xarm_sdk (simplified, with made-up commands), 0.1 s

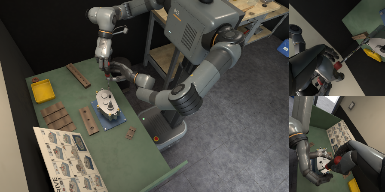R 470 -112 1153, 0 0 -100, 67 74 0, 23, tips 16 27 124, 25 67 125, 6 66 125, -14 42 57. L 468 -112 1085, 94 -35 -1, 35 93 14, 52, tips 17 -12 123, 27 -81 125, 6 -81 124, -16 -81 121. Base. Camera 682 495 1807, -36 -45 -82, -86 50 10
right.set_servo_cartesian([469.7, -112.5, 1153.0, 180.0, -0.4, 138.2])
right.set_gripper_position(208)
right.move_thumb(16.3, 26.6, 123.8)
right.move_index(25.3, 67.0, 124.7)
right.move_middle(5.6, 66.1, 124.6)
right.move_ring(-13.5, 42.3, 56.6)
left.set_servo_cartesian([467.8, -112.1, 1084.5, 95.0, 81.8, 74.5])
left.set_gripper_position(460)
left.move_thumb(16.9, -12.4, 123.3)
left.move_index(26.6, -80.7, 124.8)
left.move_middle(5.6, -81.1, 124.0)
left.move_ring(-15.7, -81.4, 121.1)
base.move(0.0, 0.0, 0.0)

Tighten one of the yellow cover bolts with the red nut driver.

right.set_servo_cartesian([469.8, -112.1, 1152.9, 180.1, -0.2, 138.1])
right.set_gripper_position(219)
right.move_thumb(16.2, 25.6, 123.9)
right.move_index(25.3, 68.6, 124.7)
right.move_middle(5.6, 67.7, 124.7)
right.move_ring(-13.3, 41.9, 56.7)
left.set_servo_cartesian([468.1, -111.8, 1084.0, 95.1, 81.8, 74.6])
left.set_gripper_position(464)
left.move_thumb(17.0, -12.5, 123.3)
left.move_index(26.4, -80.9, 124.4)
left.move_ring(-15.6, -81.4, 121.1)
